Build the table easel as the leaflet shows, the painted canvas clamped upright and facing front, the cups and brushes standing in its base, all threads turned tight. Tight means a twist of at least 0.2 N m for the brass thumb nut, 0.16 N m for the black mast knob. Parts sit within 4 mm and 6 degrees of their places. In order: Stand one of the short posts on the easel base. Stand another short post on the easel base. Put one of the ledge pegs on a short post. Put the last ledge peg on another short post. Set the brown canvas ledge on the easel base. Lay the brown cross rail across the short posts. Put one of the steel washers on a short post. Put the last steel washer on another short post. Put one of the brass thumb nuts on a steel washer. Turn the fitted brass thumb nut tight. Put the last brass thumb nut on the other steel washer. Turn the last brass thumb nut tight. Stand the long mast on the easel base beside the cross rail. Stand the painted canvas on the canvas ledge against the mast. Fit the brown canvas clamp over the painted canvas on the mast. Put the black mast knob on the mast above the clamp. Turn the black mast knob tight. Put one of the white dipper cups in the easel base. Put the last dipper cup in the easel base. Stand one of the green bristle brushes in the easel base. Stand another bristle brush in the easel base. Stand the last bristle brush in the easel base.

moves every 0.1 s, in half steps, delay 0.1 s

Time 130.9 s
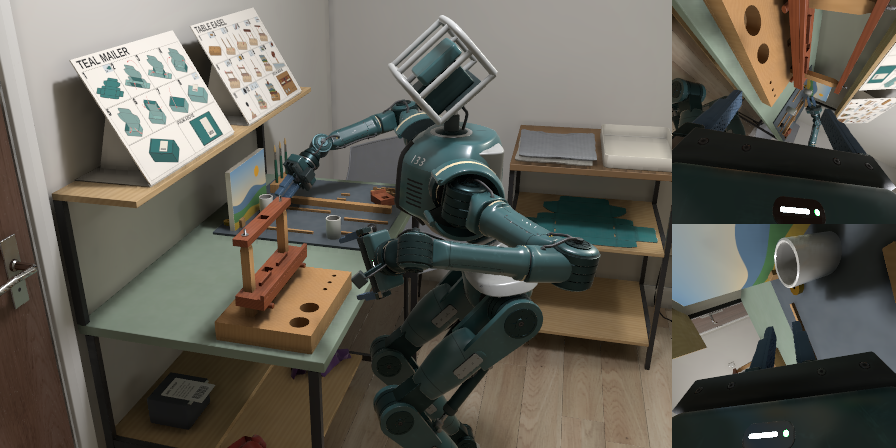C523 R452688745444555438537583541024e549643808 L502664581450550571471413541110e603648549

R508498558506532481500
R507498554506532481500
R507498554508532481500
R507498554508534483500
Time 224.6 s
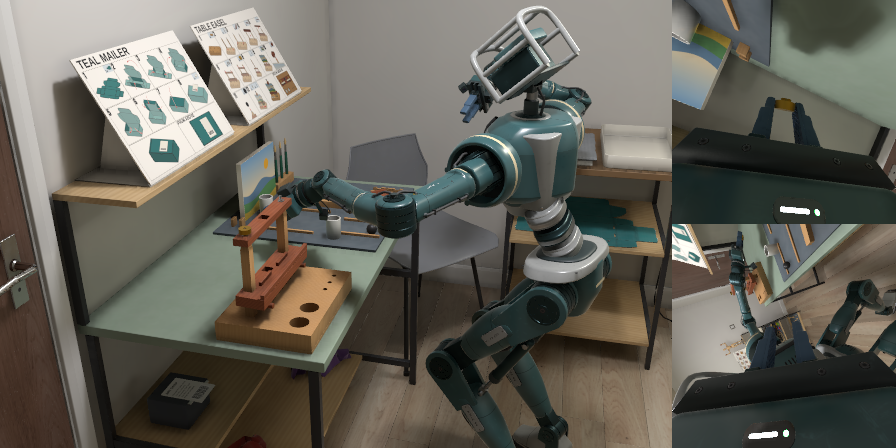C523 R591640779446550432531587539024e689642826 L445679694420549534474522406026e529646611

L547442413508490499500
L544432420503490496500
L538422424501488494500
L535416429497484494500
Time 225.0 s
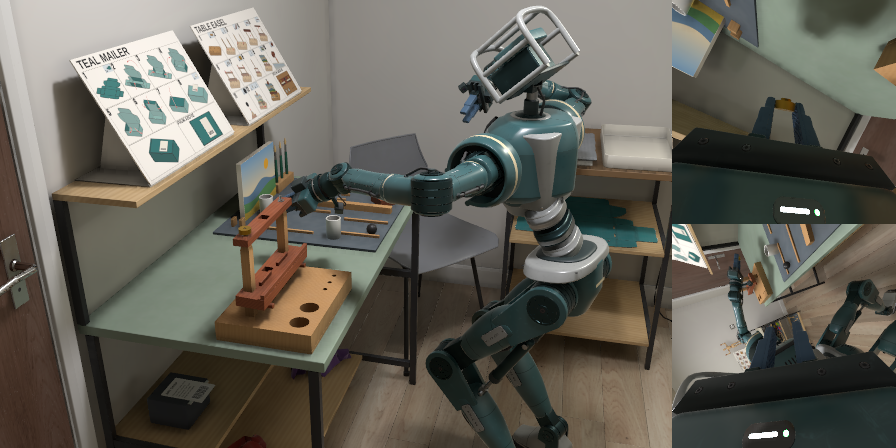C523 R591640779446550432531587539024e689642827 L455667676418548531480527406026e546629600

L534412435495478493500
L530410440491474493500e548454498
L529418442489470493500e533458506
L525430442487466494500
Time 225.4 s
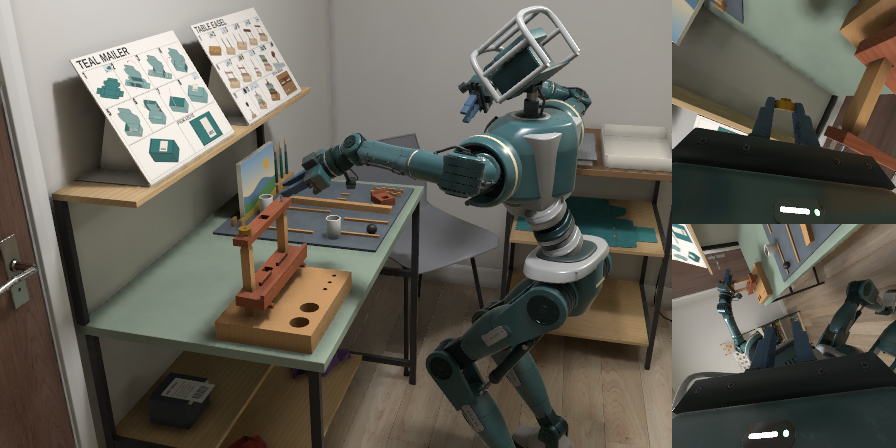C523 R591639779446550432531587539024e689642827 L462649662417553517496524403026e560618598

L517452443485464496500
L509474446483464496500
L501490449483464494500
L498498456483466494500
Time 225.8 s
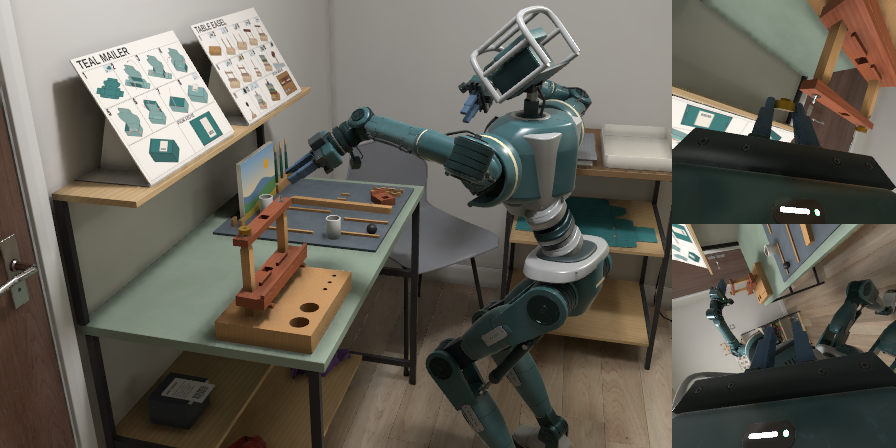C523 R591640779446550432531587539024e689642826 L466638650418557490521514403026e562611600

L497504464485470494500
L496508472489476495500
L498506482492484497500
L498504488496490499500
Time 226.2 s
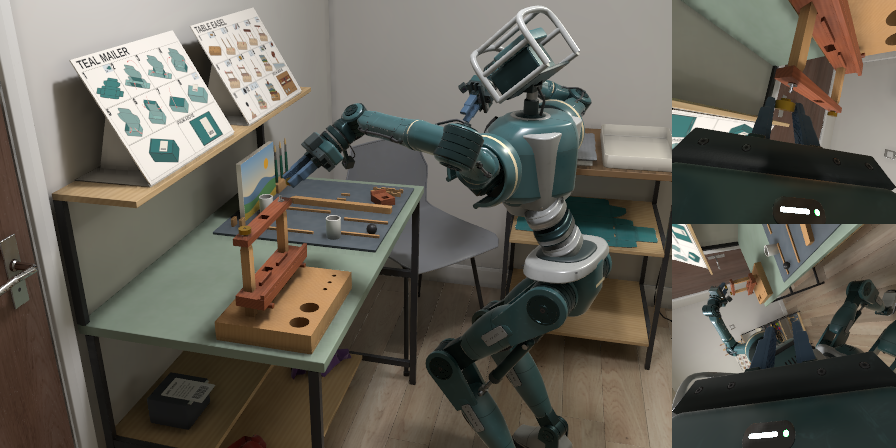C523 R591640780446550432531587539024e689642826 L466638642425558467542503409026e557607604

L499502494498494498500
L499500496
hold
hold
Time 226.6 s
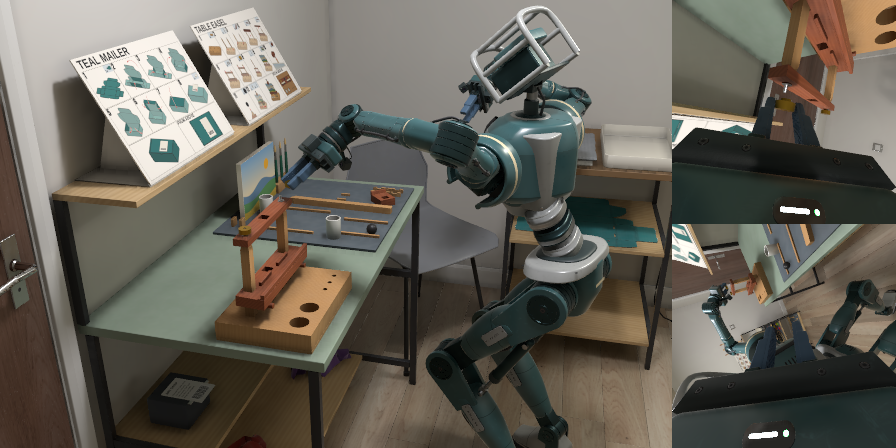C523 R591640780446550432531587539024e689642826 L465639640428558462547500412026e555606605

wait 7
L498500500
L496500499
L491500495498500500500
L489500495
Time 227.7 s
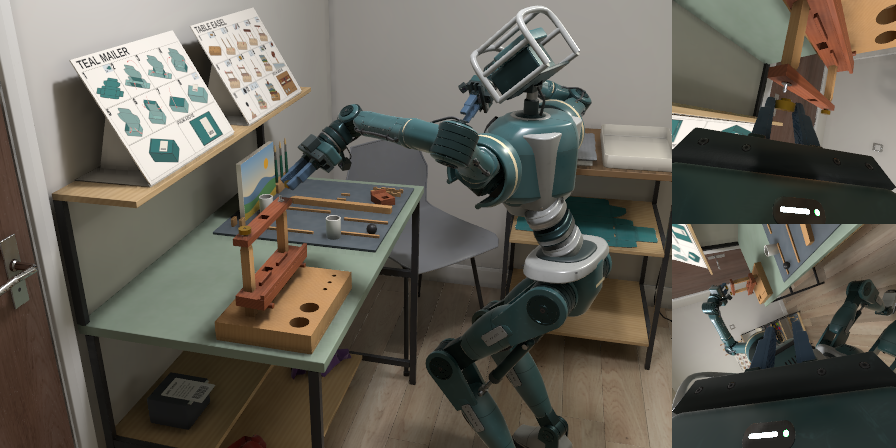C523 R591640780446550432531587539024e689642826 L465639640428558462547500411026e555606605

L489500495
L489500495500500502500
L491500493
L491500495
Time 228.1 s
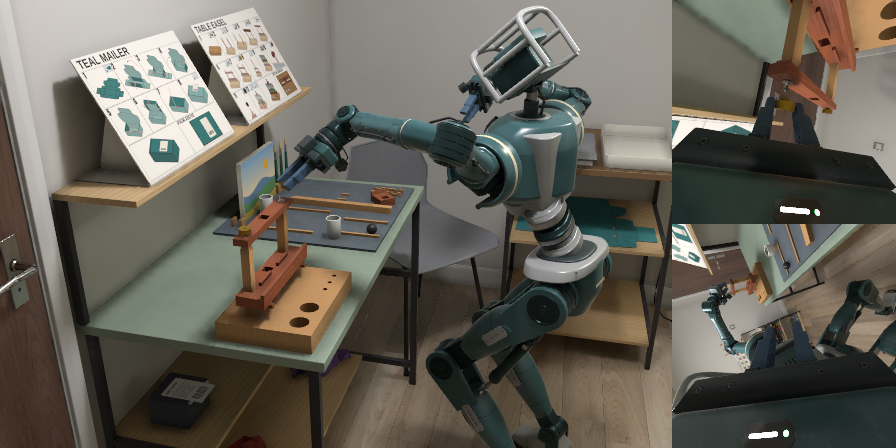C523 R591640780446550432531587539024e689642826 L463639639427557461547499412026e554606605

L491500495498500500500
L489502495
L491502495
L494506497
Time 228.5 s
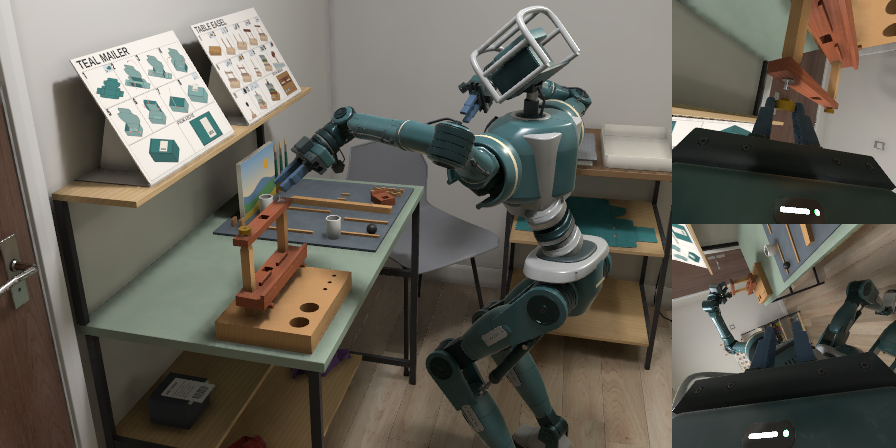C523 R591640780446550432531587539024e689642826 L461639638427556461547499412026e554607605

L498508498
L500510500
L500510502
L500512500
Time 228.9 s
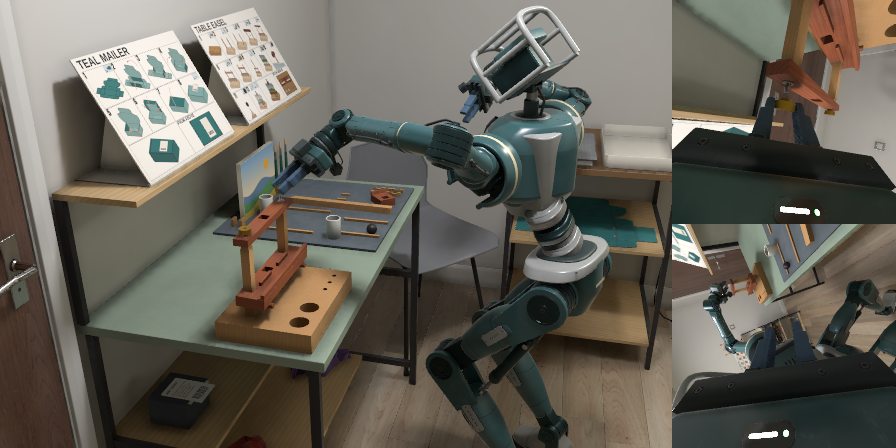C523 R591640780446550432531587539024e689642826 L460641637427556461547499412026e553607605

L500512500
L500510500
L500512500
L500500500
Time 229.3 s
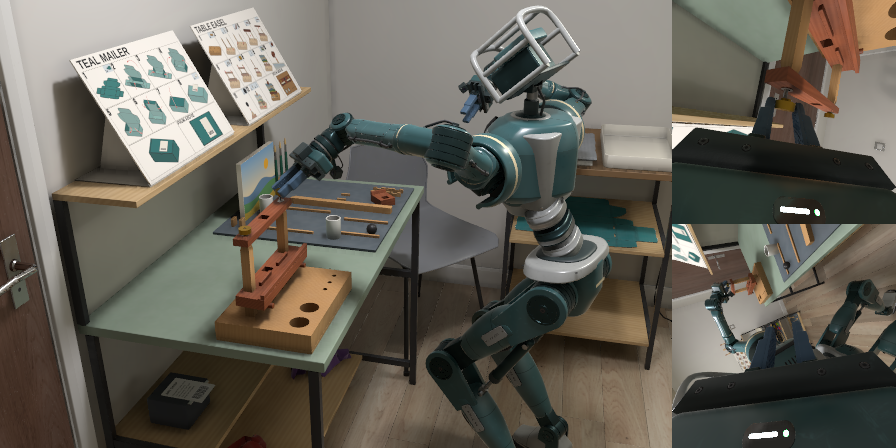C523 R591639780446550432531587539024e689642826 L460643637427556461547499412026e553608605

hold
hold
hold
hold
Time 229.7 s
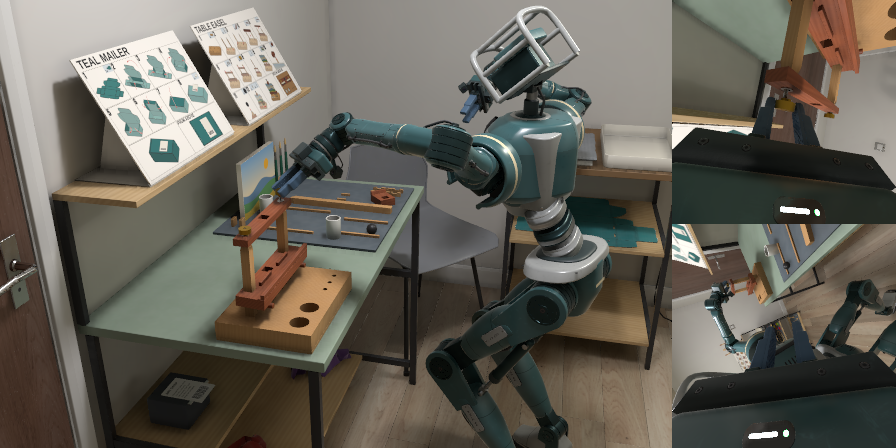C523 R591640780446550432531587539024e689642826 L460643637427556461547499412026e553608605

hold
L500496500
L500492500
L500492500
hold
L500498500
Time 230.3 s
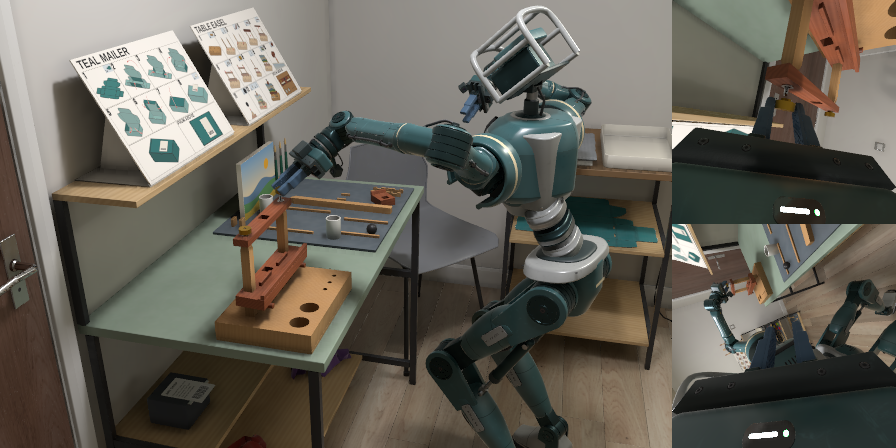C523 R591640780446550432531587539024e689642826 L460642637427556461547499412026e553608605

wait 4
L500502500
L498506500500498502500
L498510500
L500512500
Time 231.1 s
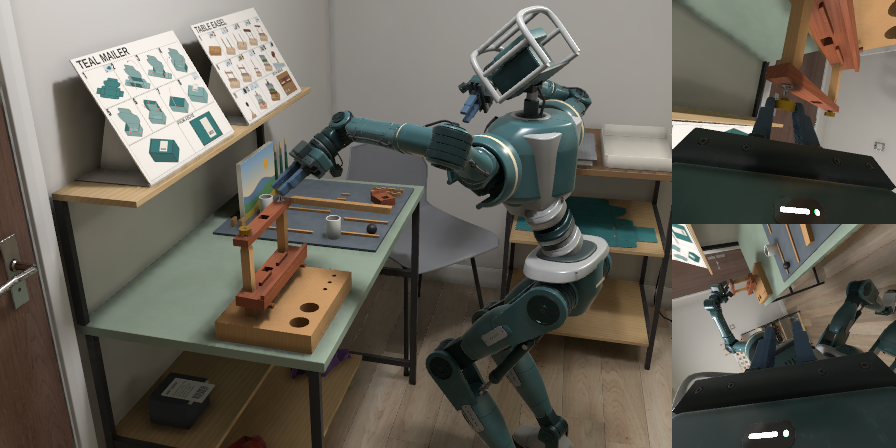C523 R591640779446550432531587539024e689642826 L460642637427556461547499412026e553608605

L500512500
L500512500
L500512500
L500510500
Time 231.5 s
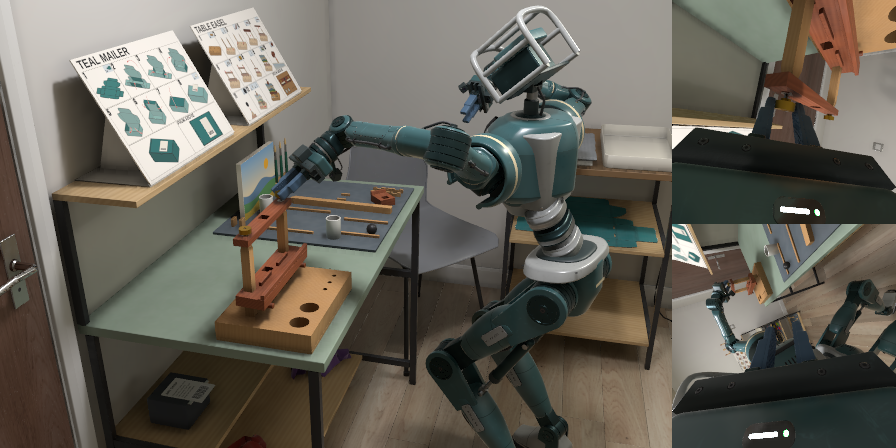C523 R591640780446550432531587539024e689642826 L460644637427556460547499412026e552608605

L500510500
L500500500
hold
hold
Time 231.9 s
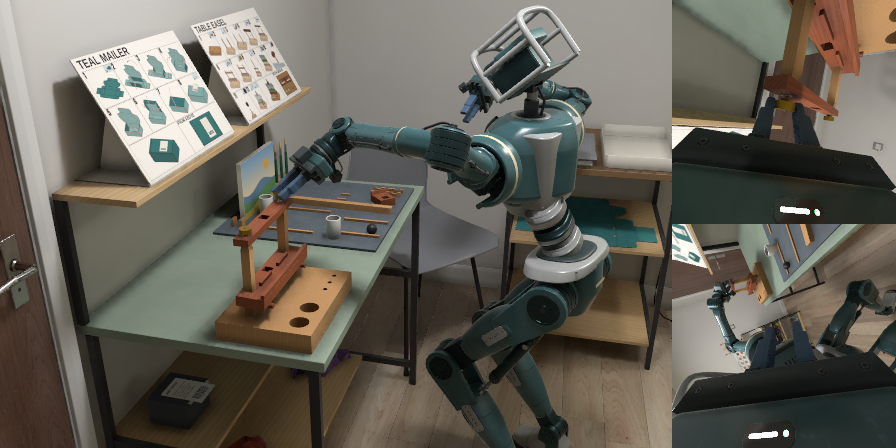C523 R591640780446550432531587539024e689642826 L460645637427555460547500412026e552609605

hold
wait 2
L500500500500500500510
L500500500500500500509
hold
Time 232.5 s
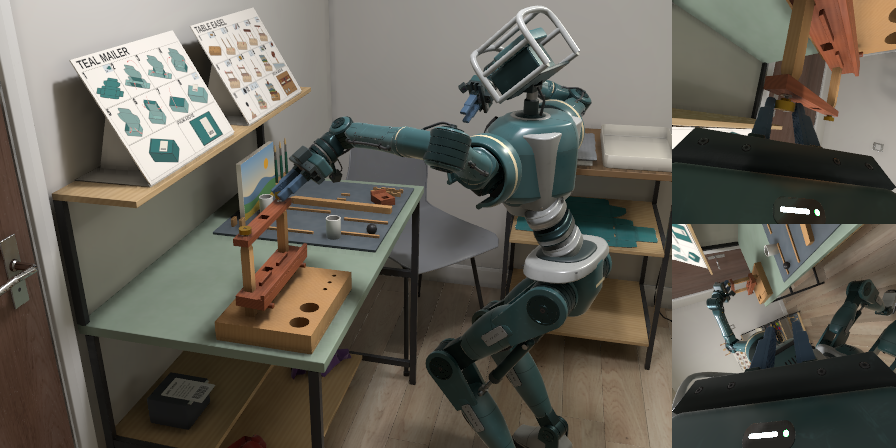C523 R591640780446550432531587539024e689642826 L460645637427555460547500412030e552609605

hold
L500500500503500494500
L502502500510500481500
L502504500516500470500
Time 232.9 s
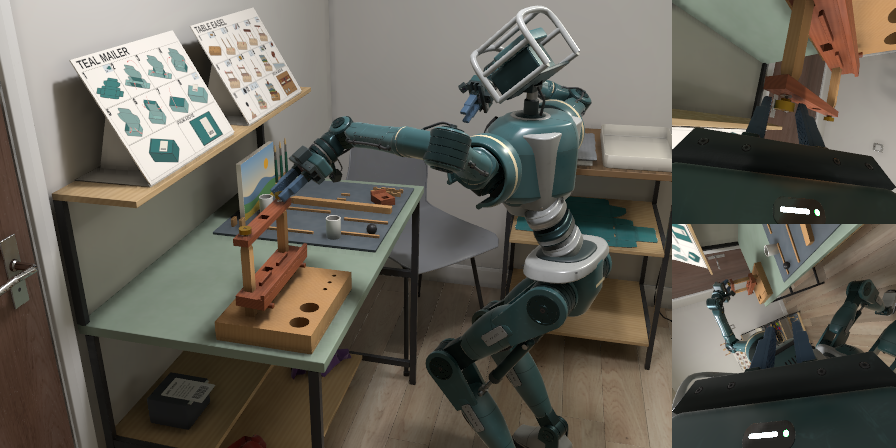C523 R591640780446550432531587539024e689642826 L460645637428557461547500412035e552609605

L500504502518502467500
L500502502518502467500
L502502502520500467500
L502502500520500465500
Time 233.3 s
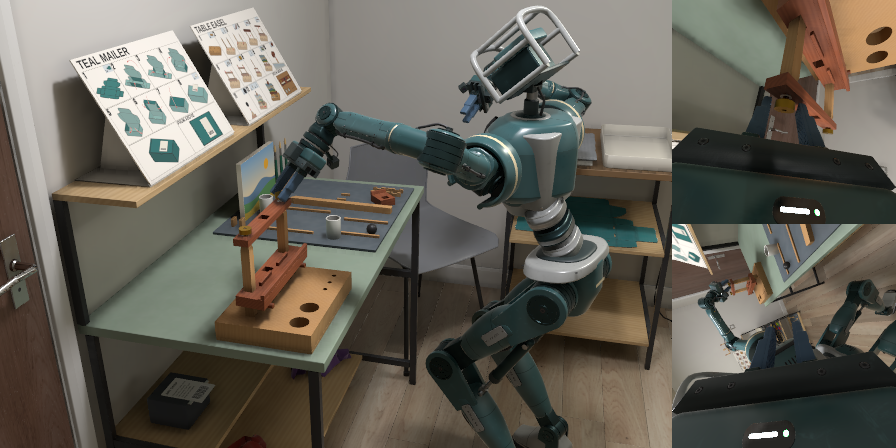C523 R591640779446550432531587539024e689642826 L460645637443576469547499412035e549610606

L502502500518500465500
L502502502518500467500
L502504502518500467500
L502504502518500467500
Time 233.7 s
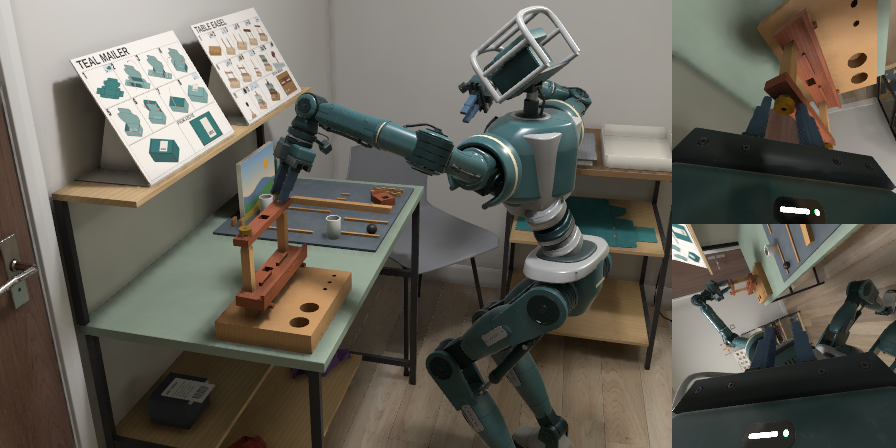C523 R591640780446550432531587539024e689642826 L461646638464591481547500412035e543611609

L502504502518500467500
L504502501518500467500
L504500501518500467500
L502500502515500474500
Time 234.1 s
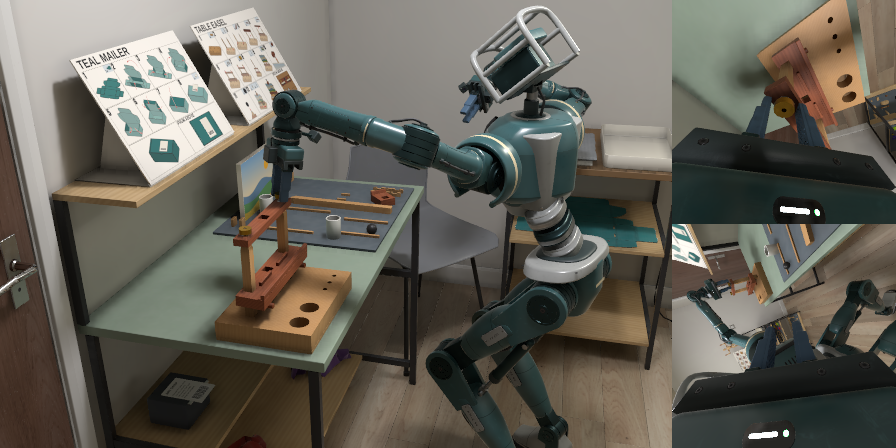C523 R591640780446550432531587539024e689642826 L461647638488599493547500412035e536609615

L500500502
hold
L500498500500500500500
L500500500
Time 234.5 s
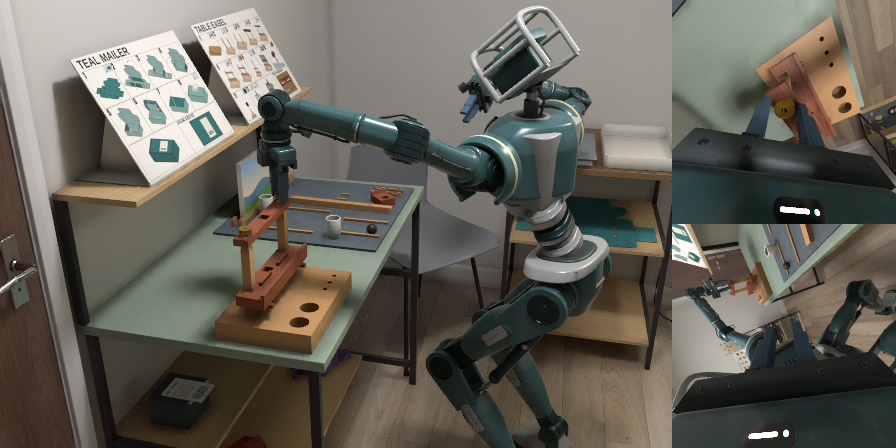C523 R591640780446550432531587539024e689642826 L462647638500600500547500412035e533608620

hold
hold
hold
L500500498
hold
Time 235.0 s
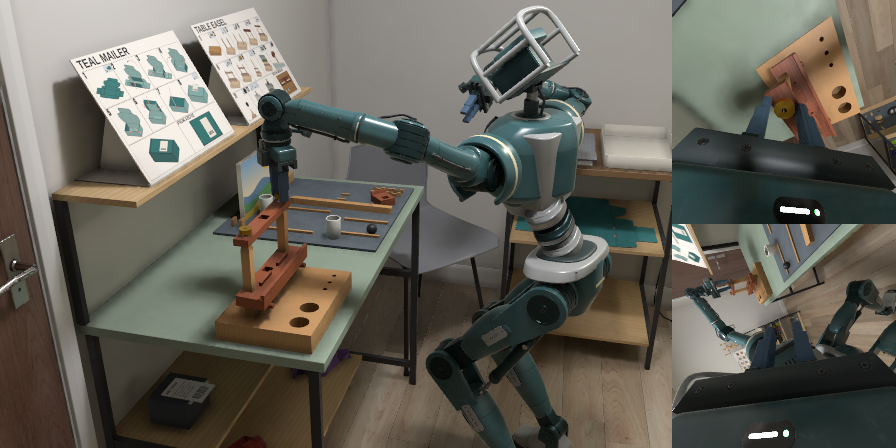C523 R591640780446550432531587539024e689642826 L462647638500600500547500412035e533608620

hold
hold
L502500500500454500500
L502500500500408498500
L500500500500390498500
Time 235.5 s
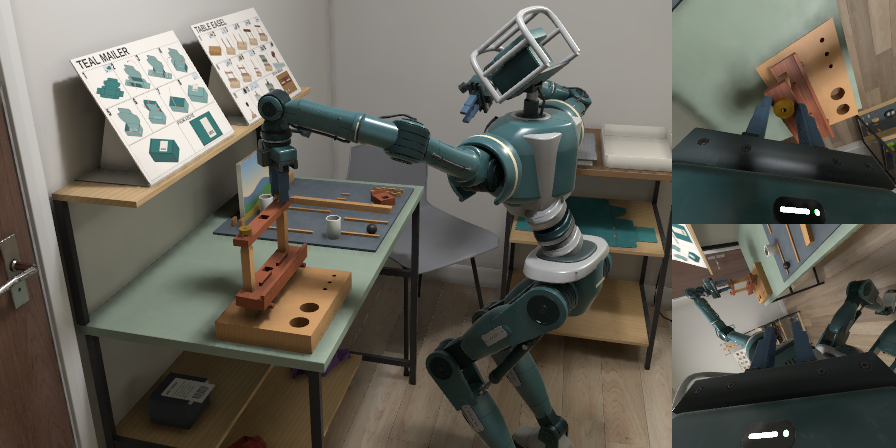C523 R591640780446550432531587539024e689642826 L462647638500600500557500418035e533608620

L498500500500388500500
L500500500500388500500e504490503
L500500500502388500500
L500500500502388498500
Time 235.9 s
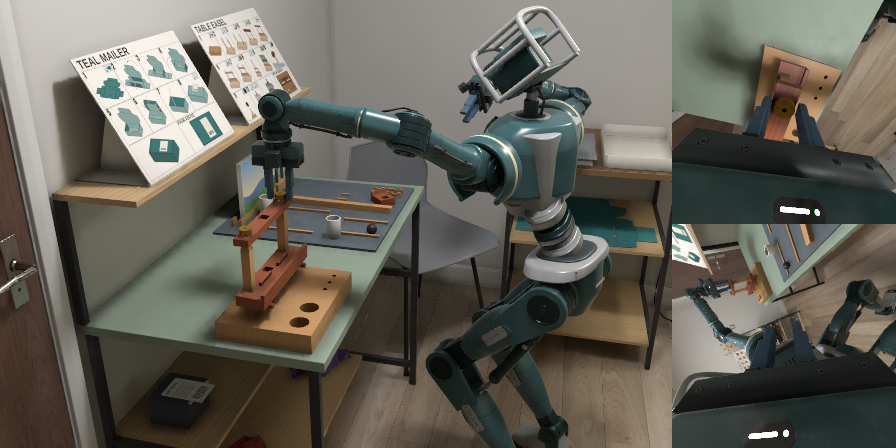C523 R591640780446550432531587539024e689642826 L462646638500600500599500485035e534605621

L500500500502388498500
L500500500500388498500
L500500500500396500500
L500500500500434500500
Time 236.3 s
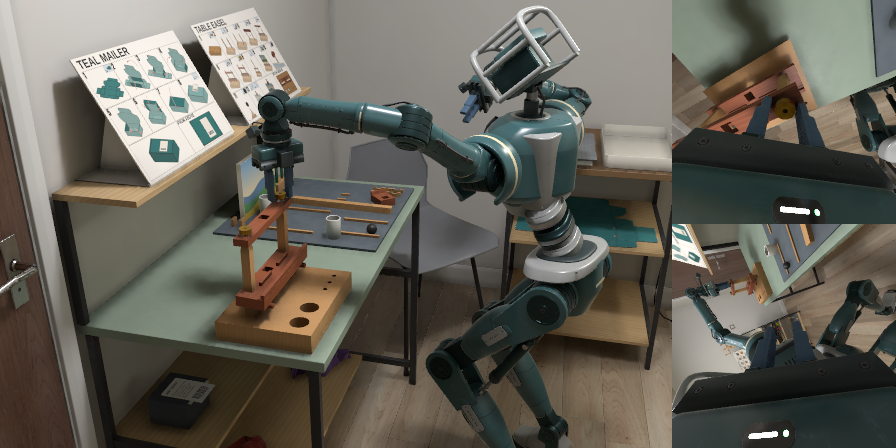C523 R591640780446550432531587539024e689642826 L462647638500600500578500562035e535601623

L500500500500476500500
L500500500500496500500
hold
hold
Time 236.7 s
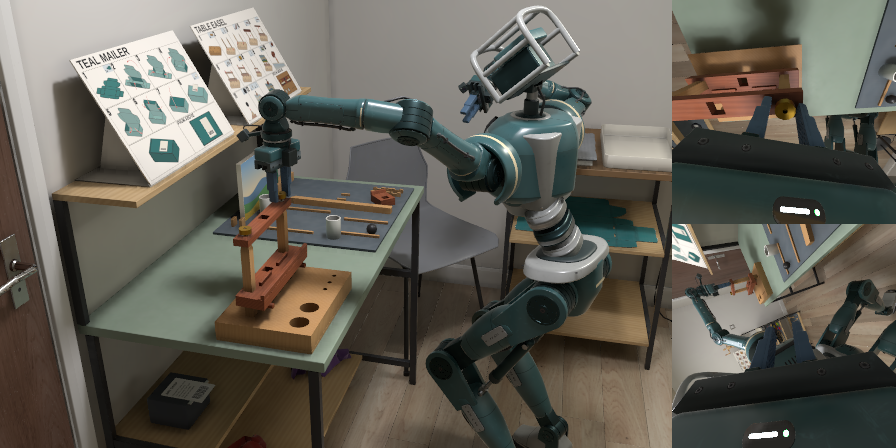C523 R591640780446550432531587539024e689642826 L462647638500600500556500583035e535599625

L500500500500500500465
hold
hold
hold
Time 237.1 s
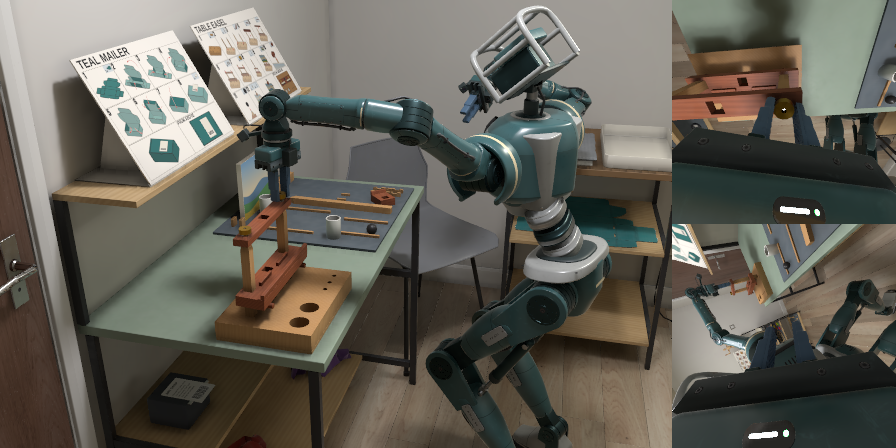C523 R591640780446550432531587539024e689642826 L462647638500600500556500583026e535599625

L500500498500508500500
L500500500500544500500
L500500500500584500500
L500500500500604500500
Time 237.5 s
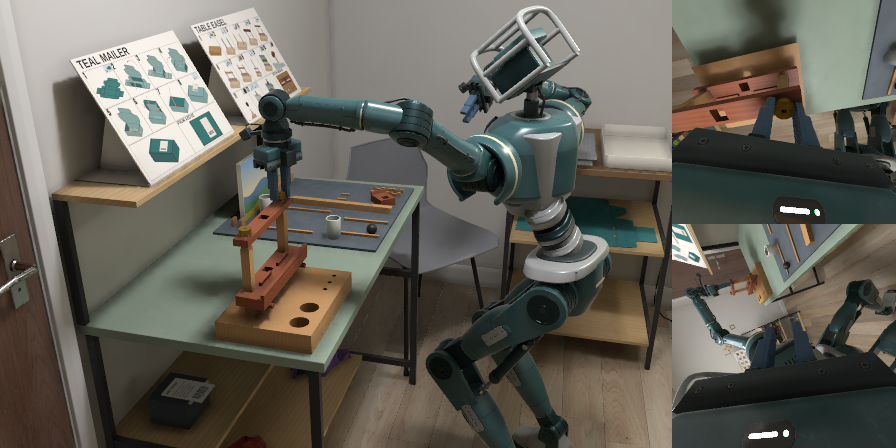C523 R591640780446550432531587539024e689642826 L462647638500600500573500569026e535600624

L500500500500608500500e494526485
L500500500498608502500
L500500500500608502500
L500500500500608500500
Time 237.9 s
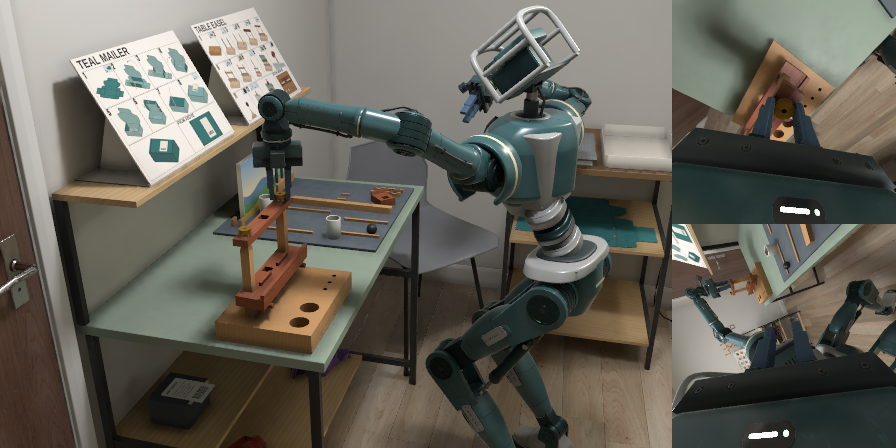C523 R591639779446550432531587539024e689642826 L462647638500600500600500497026e534604621

L500500500498608500500
L500500500498608502500
L500500498500608502500
L500500498500608500500
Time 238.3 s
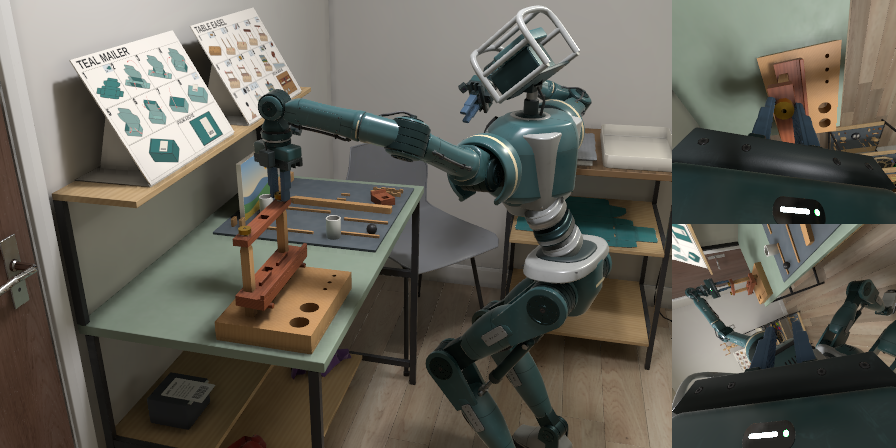C523 R591640780446550432531587539024e689642826 L462647638500600500568500427026e533607620

L500500500498608502500
L500500500500608502500
L500500500500604500500
L500500500500580500500
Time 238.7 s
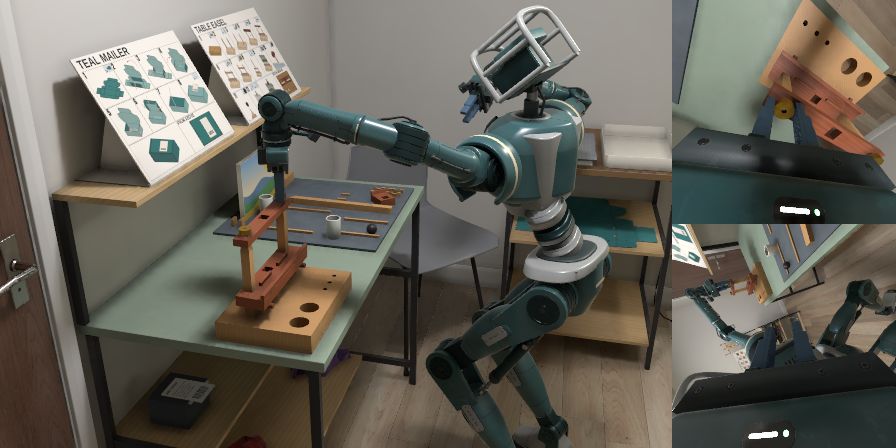C523 R591640780446550432531587539024e689642826 L462647638500600500496500400026e532609619

L500502500500560502500
L500502500500570502500e497514494
L500502500500592500500
L500502500500604500500
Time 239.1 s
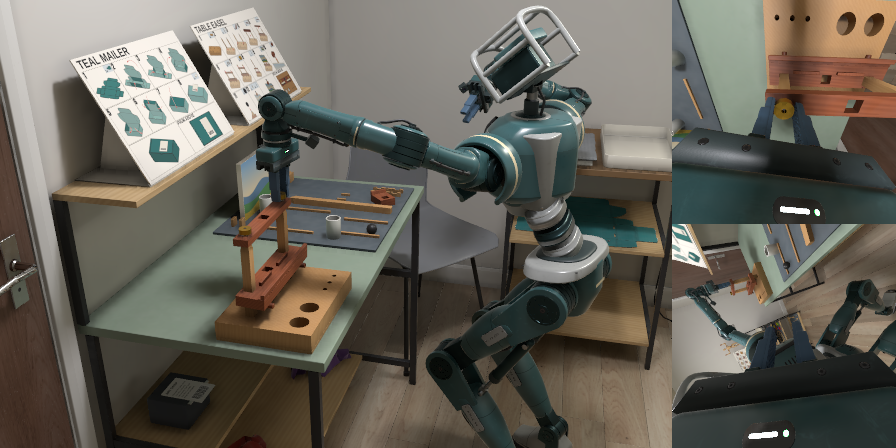C523 R591640780446550432531587539024e689642826 L462647638500600500445500417026e532611618

L500502500500608500500
L500502500500608502500
L500500500500608502500
L500500498500608500500
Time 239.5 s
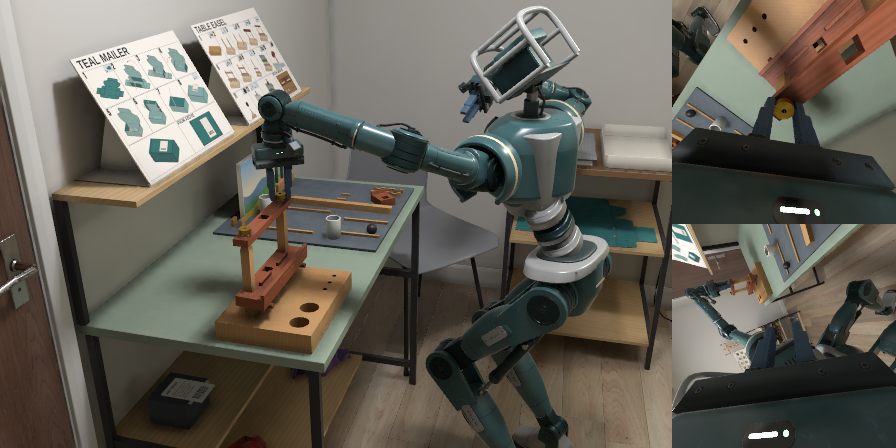C523 R591640780446550432531587539024e689642827 L462647638500600500402500480026e531613618

L500500498498608500500
L500500500498608502500
L500500500500608502500
L500500500500608500500
